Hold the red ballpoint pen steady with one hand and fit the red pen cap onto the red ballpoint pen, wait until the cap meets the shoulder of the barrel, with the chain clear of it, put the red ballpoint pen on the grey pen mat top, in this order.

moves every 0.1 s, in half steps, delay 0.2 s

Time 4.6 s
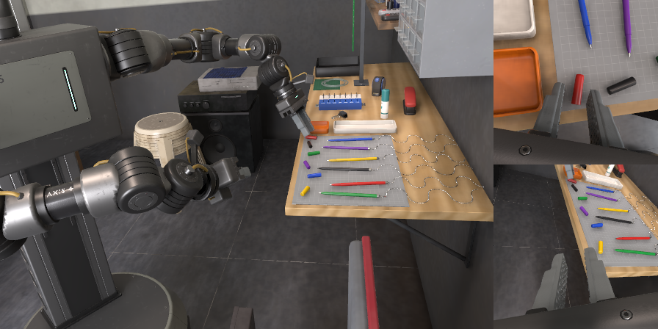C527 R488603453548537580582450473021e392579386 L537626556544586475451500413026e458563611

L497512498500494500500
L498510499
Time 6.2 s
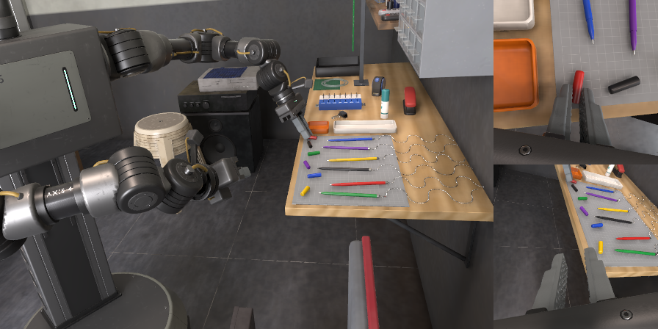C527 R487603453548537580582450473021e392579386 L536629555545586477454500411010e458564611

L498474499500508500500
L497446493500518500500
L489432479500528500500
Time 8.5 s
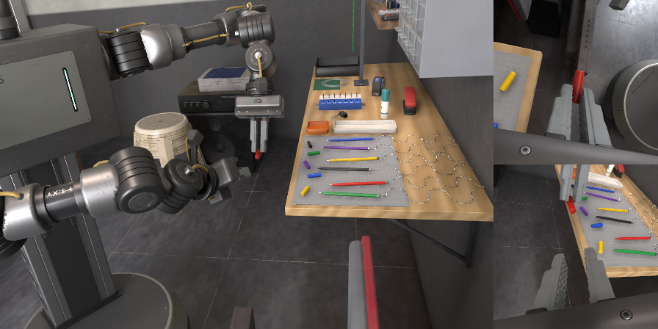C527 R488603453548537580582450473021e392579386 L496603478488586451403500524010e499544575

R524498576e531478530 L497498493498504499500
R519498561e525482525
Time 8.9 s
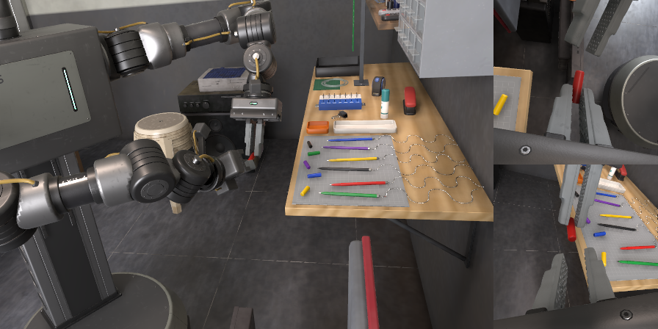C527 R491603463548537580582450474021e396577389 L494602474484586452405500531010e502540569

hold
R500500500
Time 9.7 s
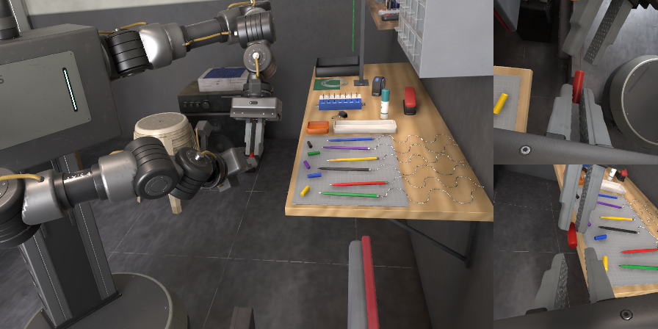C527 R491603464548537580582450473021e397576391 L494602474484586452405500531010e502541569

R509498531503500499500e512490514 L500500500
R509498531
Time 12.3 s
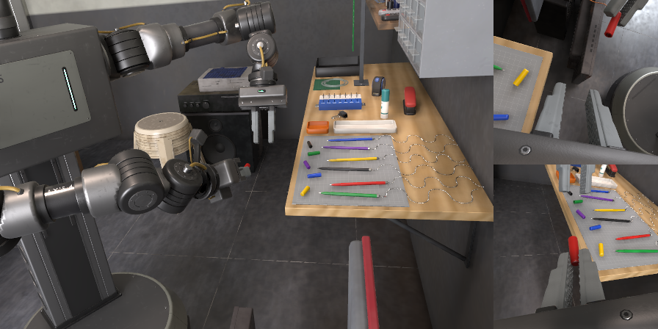C527 R489603454552533579583458463009e392577384 L502598481495586449401500510024e498542577

R504504486522526518500 L544514497501460498500
R502504485524526519500 L544514494498460499500
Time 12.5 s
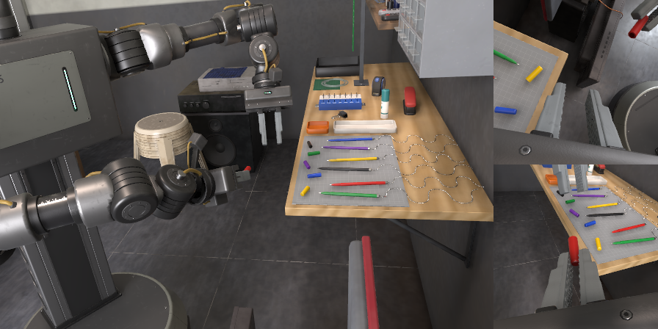C527 R489604453557531576581467453009e389581383 L507599481502586448400500496024e498543577

R500504484523526521500 L545514495498462499500
R500504484521526520500 L544514497498462499500
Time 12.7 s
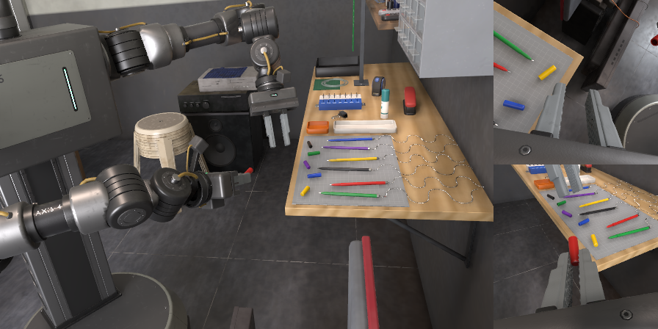C527 R489604451562529573578476442009e386585382 L511601480510586449402500481024e498543576

R503506483521526520500 L544512497501462498500
R502506485522526518500 L544512497501460498500
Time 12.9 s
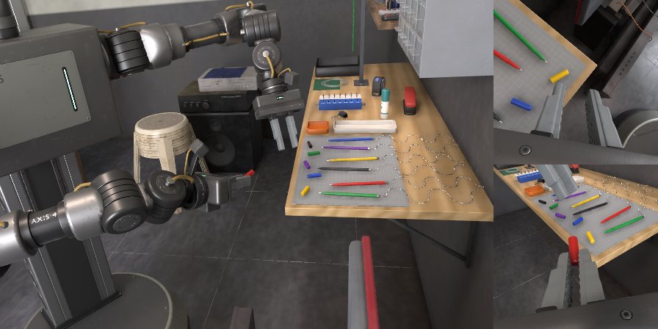C527 R489605449567528569574487434009e384589382 L516603480517585451405500468024e499543575

R502504485522526518500 L544512497498460499500
R500504484522526518500 L543514498498460499500
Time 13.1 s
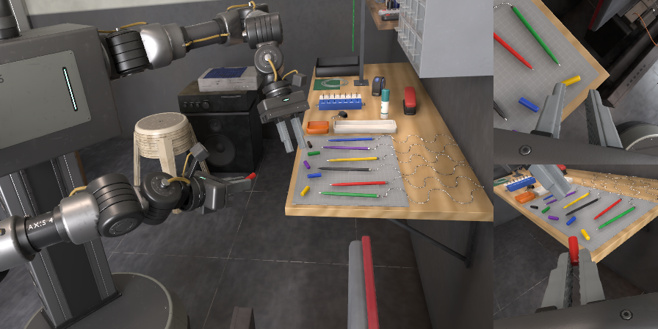C527 R490605448571528564568498426009e382592383 L521604479524586454411501455024e500543573

R501506482521526520500 L543514498499462497500
R501508482523526521500 L543512498501462498500e516488463
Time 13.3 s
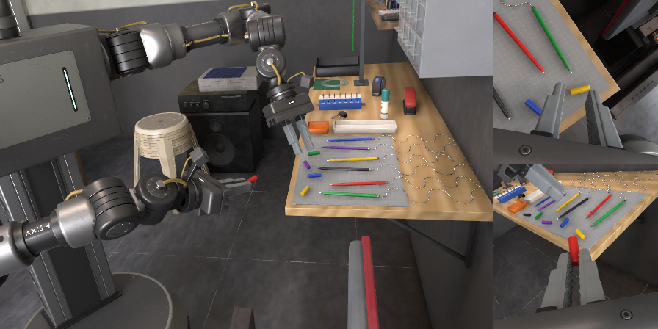C527 R490606446575528560560508421009e380595383 L526605479530585457418500442024e502542570

R500506484524526519500 L543512498500460500500e516484458
R500506484522528518500 L543512498498460499500
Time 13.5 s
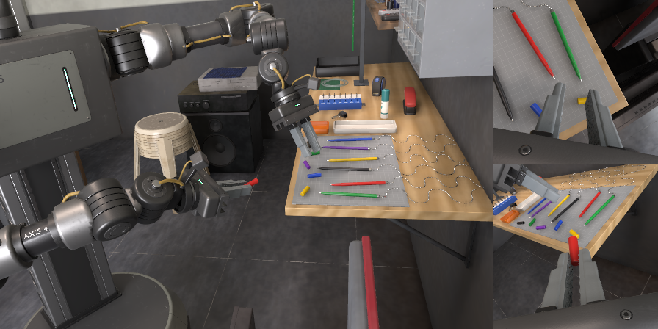C527 R490606444578529555551519416009e378598384 L530607479537585462427501432024e503542567

R500506484521526520500 L543512498499462497500
R500506484521526520500 L542514500501462498500
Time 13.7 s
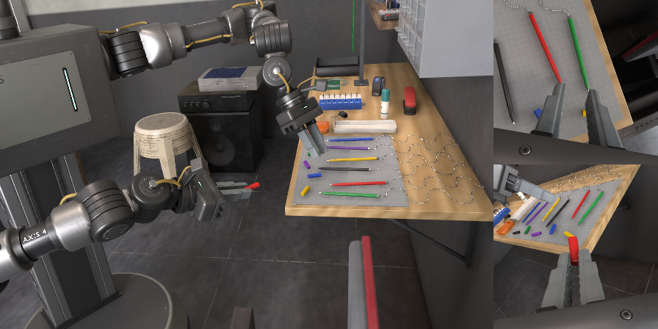C527 R490607443581530550541529414009e377601385 L535608479542585467438500422024e505540563

R499508486520524517500 L542514500500462500500
R499506486517520515500 L542518500498460499500
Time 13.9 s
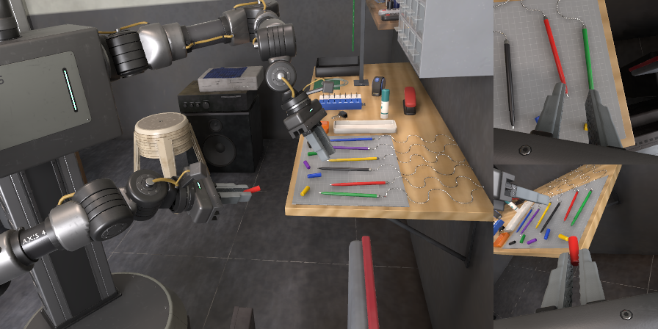C527 R490608441584533544531539413009e377603386 L539610479546585473449500414024e506540558

R501502491511514509500 L547532500499460497500
R499502497504506505500e499506509 L552554499501460498500
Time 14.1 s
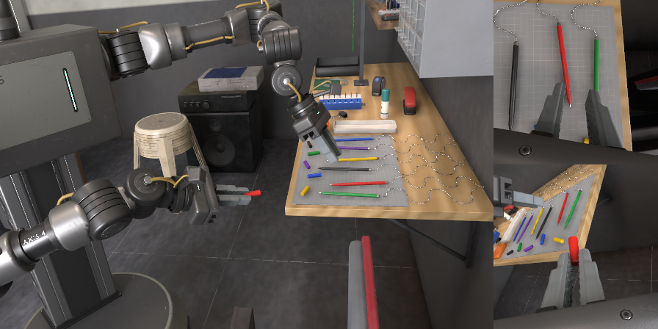C527 R490609439585535539521547414009e376604387 L544611479549585480462500408024e508540553

L549562500500468500500
R500500500 L538554500500476500500
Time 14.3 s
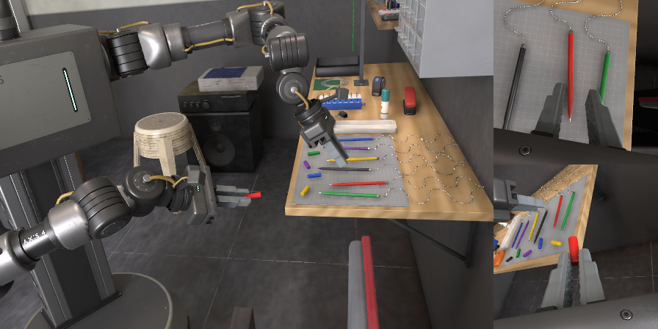C527 R490609438586536537515550415009e376605388 L549615479552584487476500403024e509540548

L521532501499486497500
L507512500
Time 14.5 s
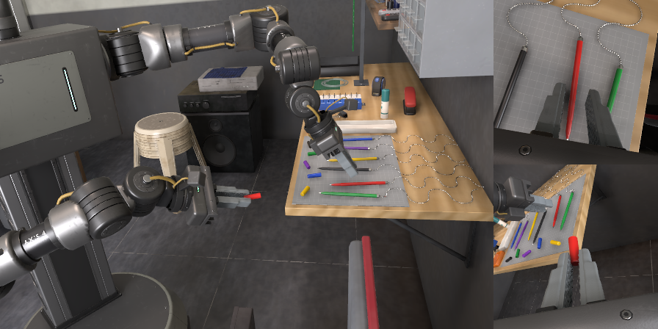C527 R490609438586536537515550415009e376605389 L553621479553584492485500401024e511542541

hold
hold
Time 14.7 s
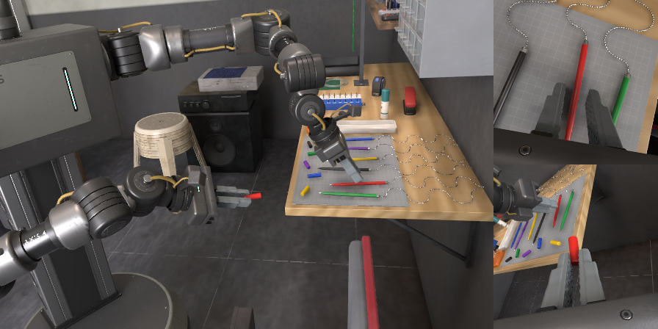C527 R490609438586537537515550415009e376605389 L556625479554584495491500400024e511544539

hold
hold
hold
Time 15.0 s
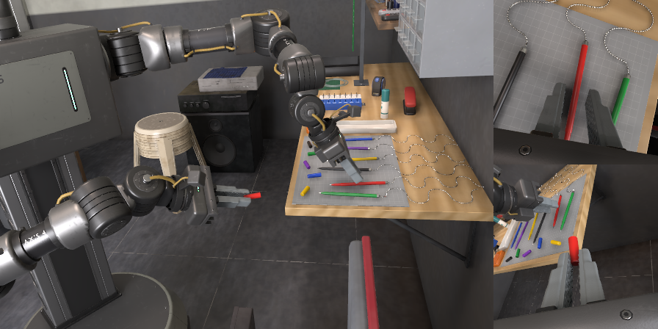C527 R490609438586536537515550415009e376605389 L556625479554584495491500400024e511545538

L498498499
hold
L499498497
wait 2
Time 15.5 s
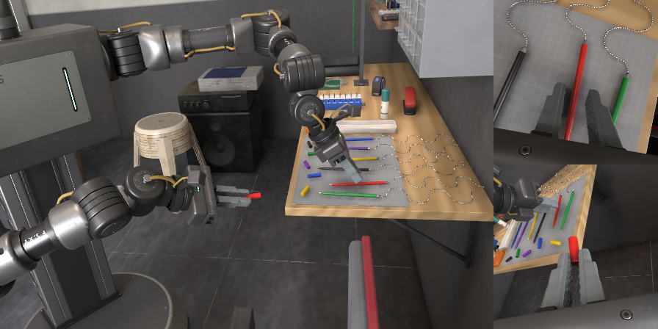C527 R490609438586536537515550415009e376605389 L556625478554584495491500400024e511545538

L500500500
L502504501
L504508500501500503500
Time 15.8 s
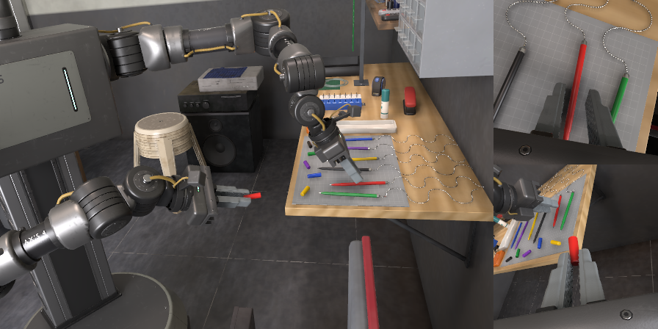C527 R490609438586536537515550415009e376605389 L556625478554584495491500400024e511544538

L504510500
L505510499
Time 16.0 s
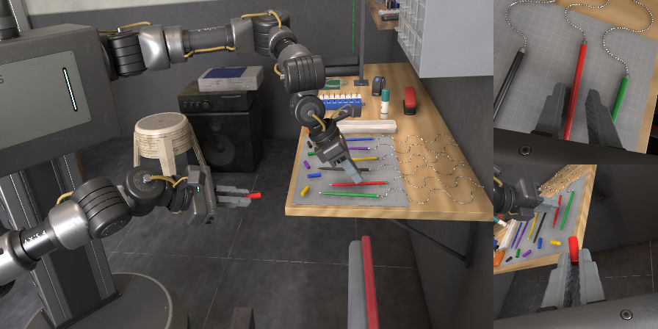C527 R490609438586536537515550415009e376605389 L556625478554584495491500400024e511545538

L504510500
L502510501
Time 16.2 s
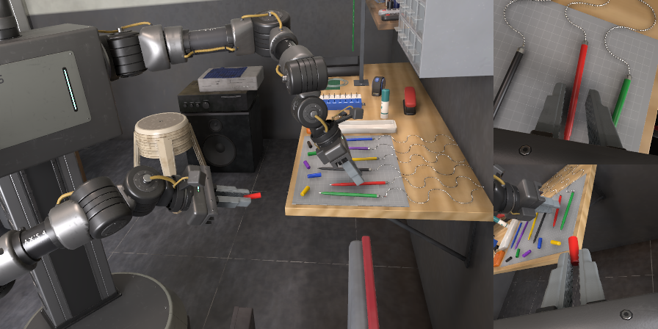C527 R490609438586536537515550415009e376605389 L557627478553585495491500400024e511545538

L500510500
L500512500
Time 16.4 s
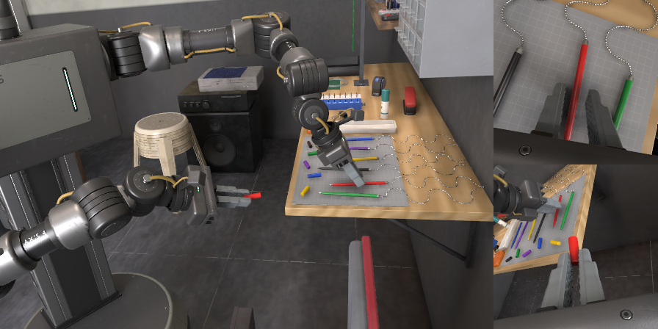C527 R490609438586536537515550415009e376605389 L557628478553585495491500400024e511546537

L500512500
L500500500
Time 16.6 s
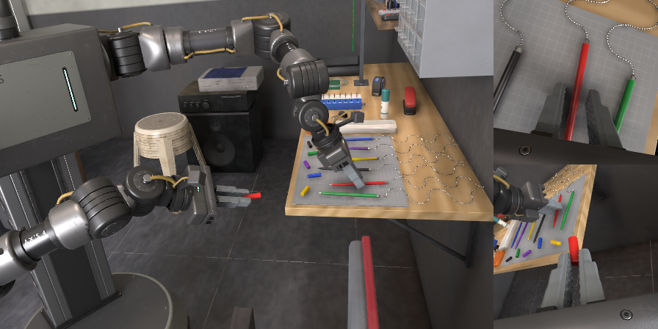C527 R490609438586536537515550415009e376605389 L557629478553584495491500400024e511546537

hold
hold
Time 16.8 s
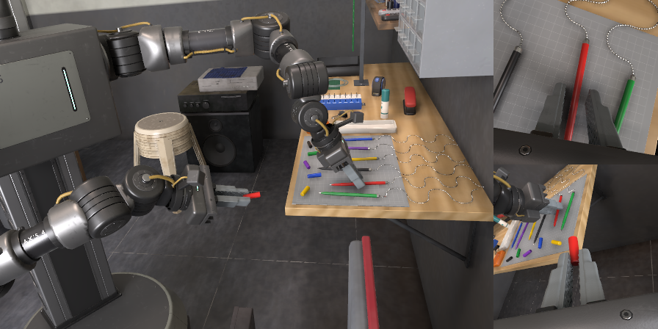C527 R490609438586536537516550415009e376605389 L557629478554584495491500400024e511547537

hold
hold
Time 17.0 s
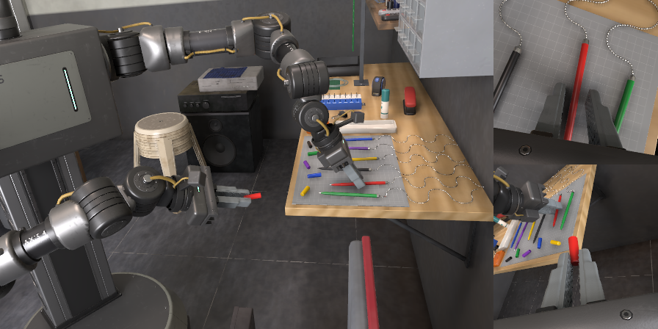C527 R490609438586536537515550415009e376605389 L557629478553584495491500400024e511546537

hold
L500500500500500500476
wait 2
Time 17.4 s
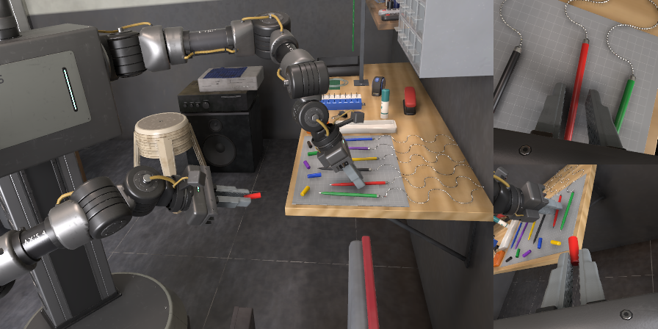C527 R490609438586536537515550415009e376605389 L557629478553584495491500400024e511546537

hold
hold
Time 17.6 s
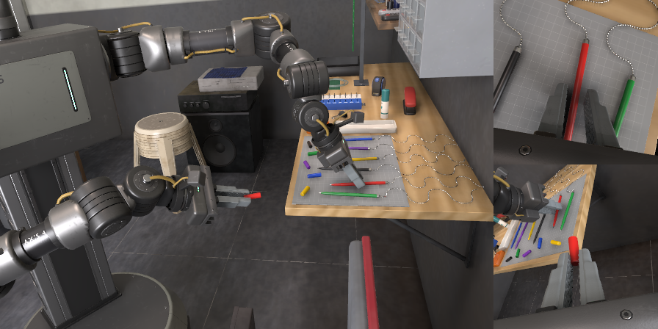C527 R490609438586536537515550415009e376605389 L557629478553584495491500400013e511546537

hold
hold
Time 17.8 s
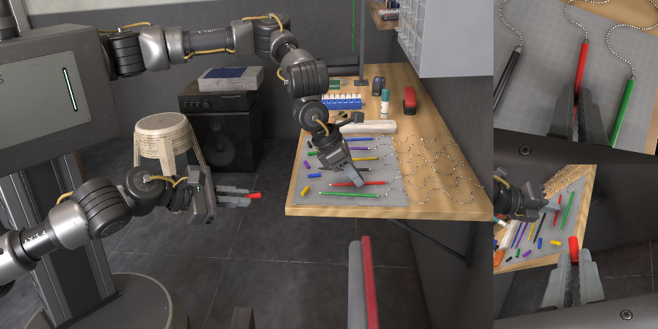C527 R490609438586536537515550415009e376605389 L557629478553584495491500400007e511546537

hold
R502502501 L498478499497496501500
R508506502 L492456493496494500500
R513512506 L471448466489488498500
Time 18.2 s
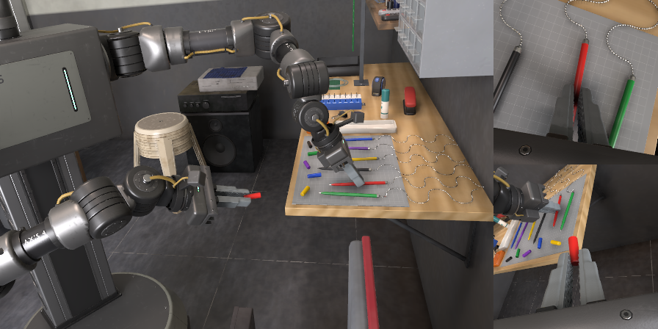C527 R490609438586536537515550415009e376605389 L557628478553584495491500400007e511546537

R518516509 L450454437484484500500
R523518509 L435468418481482500500e503466427
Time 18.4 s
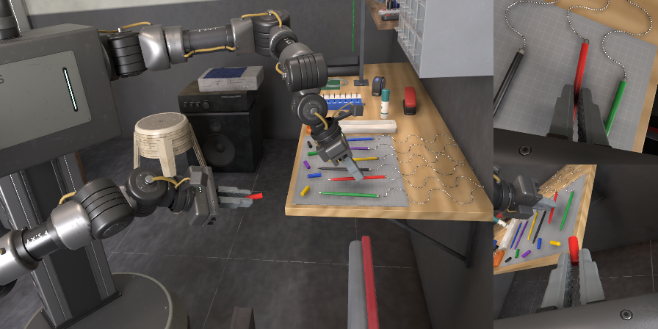C527 R491610439586536537515550415009e376605389 L556623477554584495494497400007e511545538

R526516507 L431476413482480499500e496444411
R528512508 L429478412482480499500e490442398
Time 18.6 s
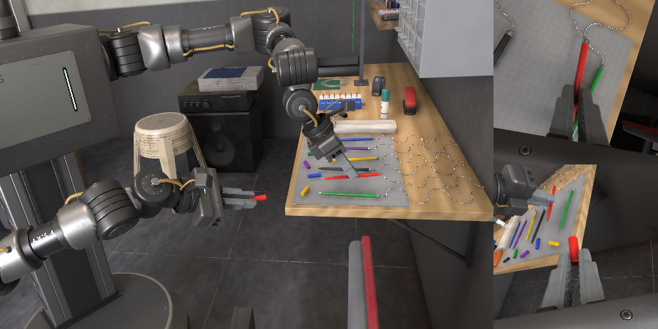C527 R493611440585537537516550415009e378605391 L552619472554584493499492400007e512543534

R526508507 L433478417484482500500e483448401
R528504508 L445484433486486501500e481458416
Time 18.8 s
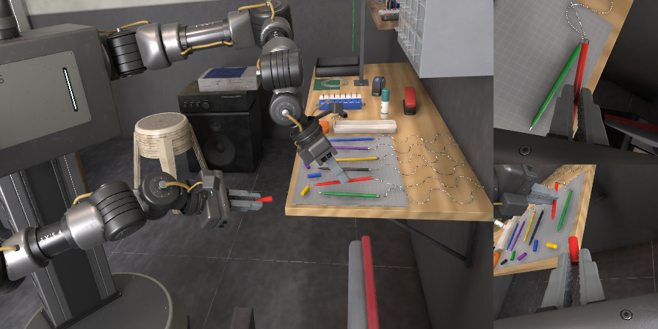C527 R496613441585536537516550415009e379605393 L545617463555583491506485401007e511537525

R529504506 L459488452488488500500e484472441
R525500506 L478494475
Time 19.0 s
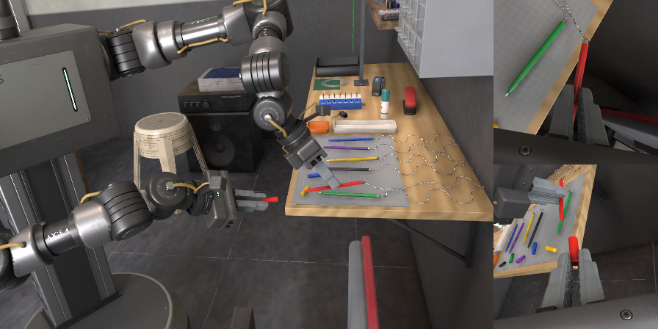C527 R499614441586536537516550415009e382604394 L536614452556582489514478403007e510532514

R517500503
hold
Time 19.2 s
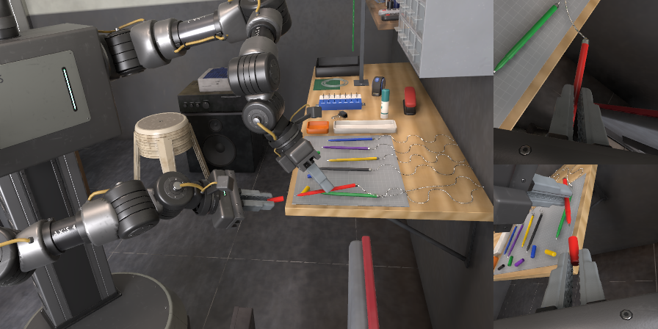C527 R502614442585536537516550415009e384603396 L532613447557581488517474405007e508529507

hold
hold
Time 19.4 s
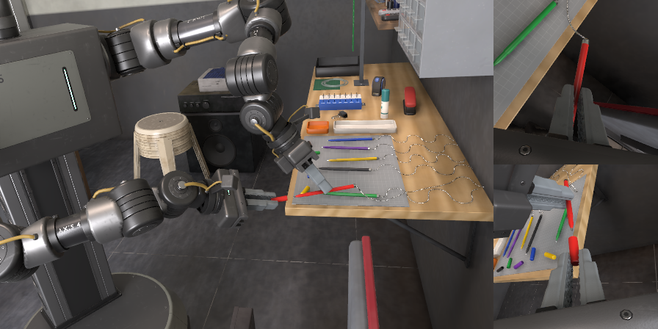C527 R504614442585536537516550415009e385602397 L532613447557581488518474405007e508528506

hold
hold
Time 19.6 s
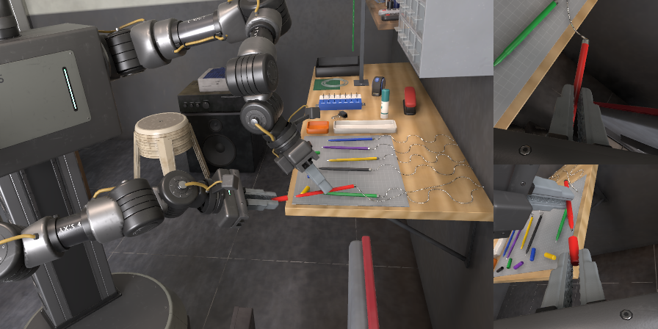C527 R504614442586536537515550415009e386602397 L532613447557581488517474405007e508528506

hold
L500498500
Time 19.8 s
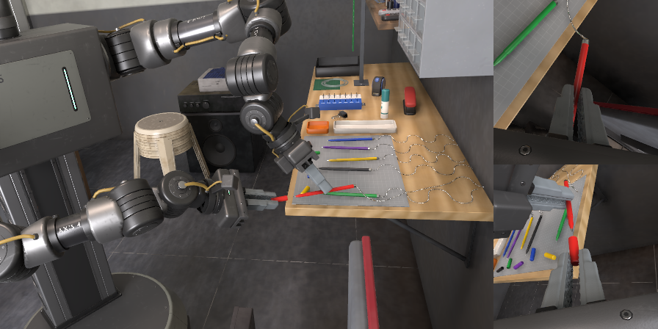C527 R504614442586536537515550415009e386602397 L532613447557581488517474405007e508528506

R503500499
R509500501
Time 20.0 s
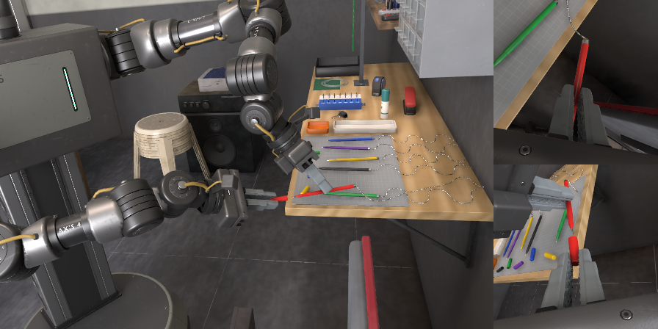C527 R504614442586536537515550415009e386602397 L532613447557581488517474405007e508528506

R514498504
R518500504
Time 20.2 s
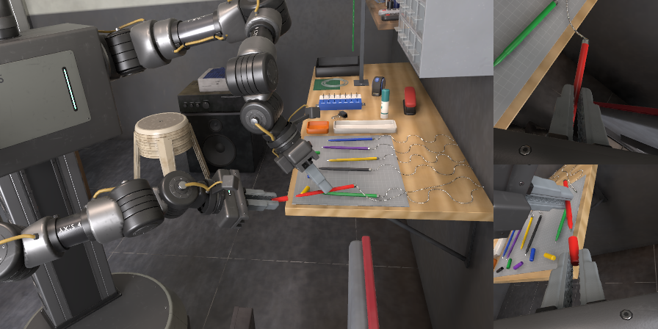C527 R504615442586536537515550415009e386602397 L532613447557581488517474405007e508528506

R523500505
R525500506
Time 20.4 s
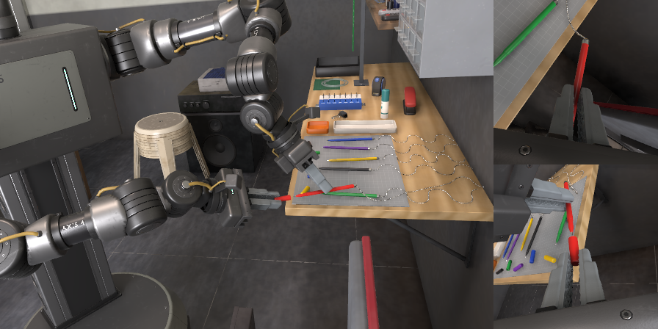C527 R506614443586536537516550415009e387601398 L532613447557581488517474405007e508528506

R523498505
R523498505
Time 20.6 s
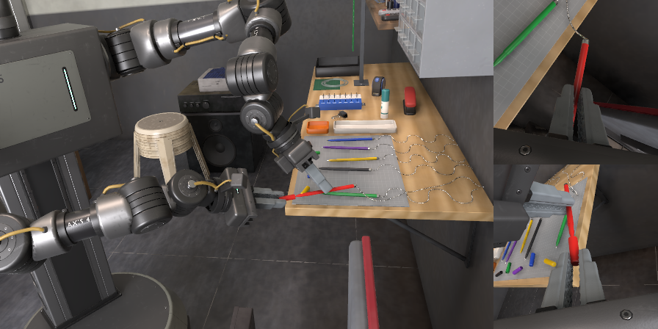C527 R509615443585536537516550415009e389600400 L532613447557581488517474405007e508528506

R522500502 L498500499
R524500503
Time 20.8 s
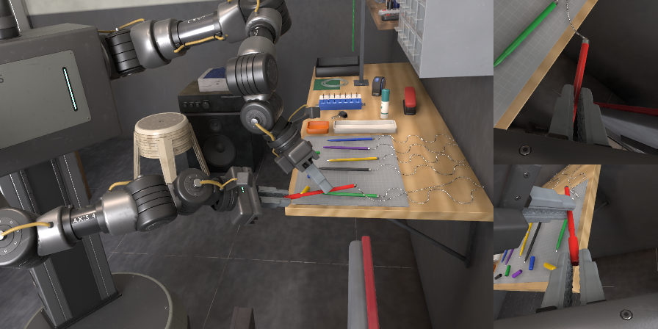C527 R511614444585537537516550415009e391598401 L532613447557581488517474405007e508528506

R521498504
R520498503
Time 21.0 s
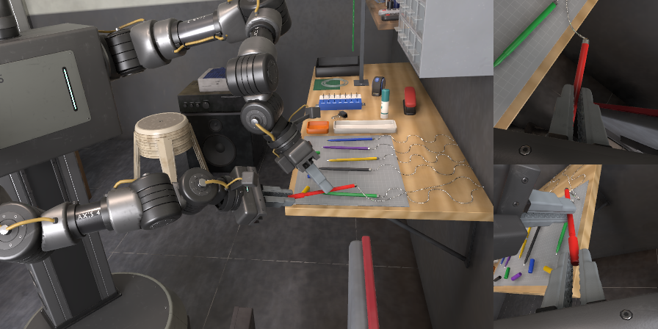C527 R513614444585536537516550415009e393596402 L532613447557581488517474405007e508528506

R517498503
hold
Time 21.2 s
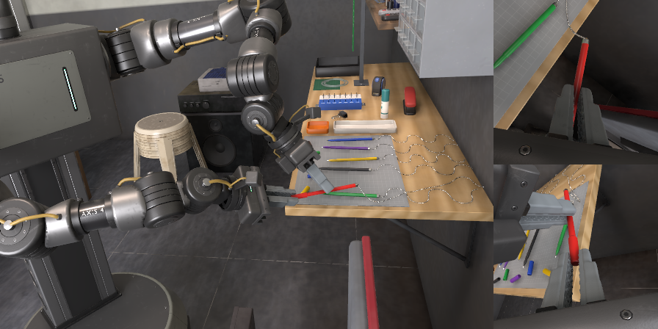C527 R514615444585537537516550415009e394595404 L533613447558581489518474405007e508529506

hold
hold
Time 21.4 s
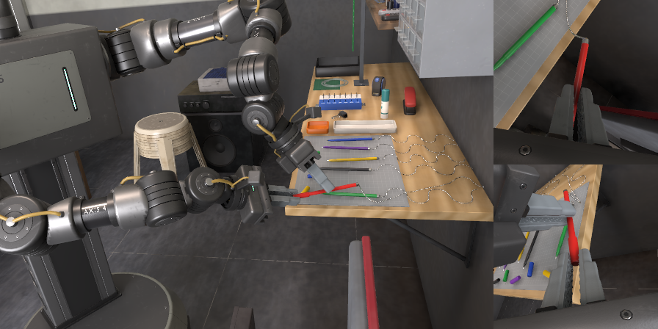C527 R515615445585537537516550415009e395594404 L533613448558581489518474405007e508529506

R500498500
R491498499
R489498498
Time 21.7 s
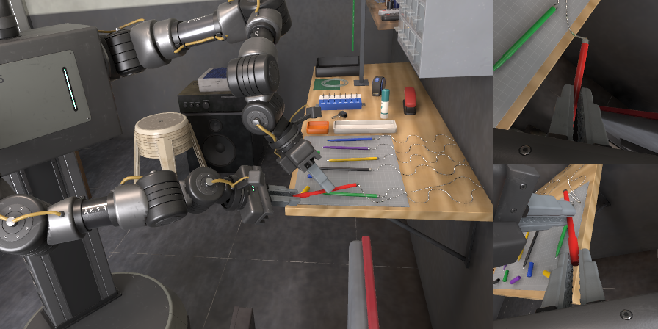C527 R515615445585537537516550415009e395594404 L533613448558581489518474405007e508529506

R491498499
hold
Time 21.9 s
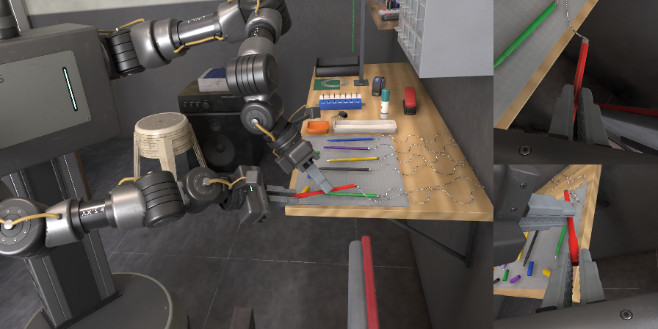C527 R514614444585537537515550415009e394595404 L532613447557581488517474405007e508528506

R496500500
hold
